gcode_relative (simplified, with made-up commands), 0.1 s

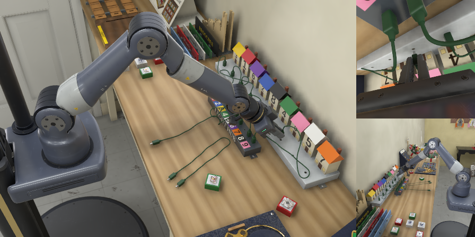R 722 -179 915, 68 -18 -71, 26 96 1, 11. Base. Camera 117 -913 1848, 24 68 -70, 94 -33 0

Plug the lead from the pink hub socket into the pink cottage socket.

G91 G1 X0.4 Y0.1 Z-6.1 A0.1 B0.3 C0.0 S0.0
